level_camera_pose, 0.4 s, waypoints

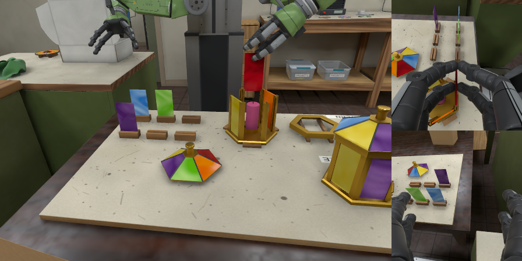R -293 155 941, 4 50 -86, -100 9 1, 126, tips 18 -74 147, 18 74 147, -18 74 147, -18 -74 147. L 150 151 731, -75 66 11, 14 0 99, 0, tips 18 8 146, 18 -5 146, -18 -8 146, -18 7 146. Base. Camera 395, -2 48 88, 100 4 0
R427539485504550414400509501126t500500500i500500500m500500500r500500500 L538538433425566511514500599000t500500500i500500500m500500500r500500500 B500500500

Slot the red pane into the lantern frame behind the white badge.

L538547433426566511515500599000t500497500i500503498m500504498r500496498
